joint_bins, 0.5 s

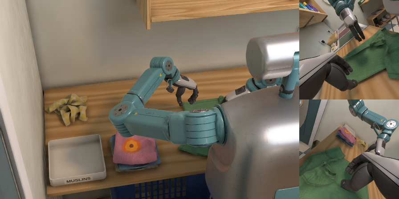R joints 58 30 -64 121 61 -72 4, 373 -8 107, 0 0 -100, 27 96 0, 27, tips 15 26 124, 21 68 125, 4 68 125. L joints 62 41 -56 95 -92 72 142, 488 148 107, 0 0 -100, -17 99 0, 27, tips 15 -26 125, 21 -68 125, 4 -68 125. Torso joints 332. Base. Camera -791 575 1234, 75 -16 -64, -20 -98 1

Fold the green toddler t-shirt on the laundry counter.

109 139 124 153 95 125 164 73 128 128 128 128 128 128 128 128 128 142 91 122 59 131 133 82 73 128 128 128 128 128 128 128 128 128 128 128 128 128
